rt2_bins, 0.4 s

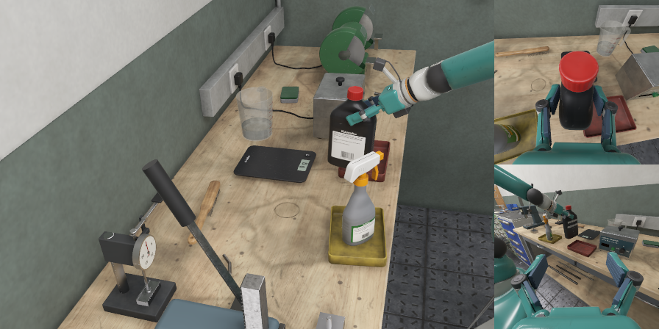R 417 -70 262, 15 99 -7, 99 -15 0, 96. L 435 436 225, 69 49 -54, 59 -81 1, 56. Camera -501 1176 832, 77 -35 -53, -45 -89 -8

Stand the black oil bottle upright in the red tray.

0 128 128 128 128 128 128 0 142 110 132 132 127 71 115
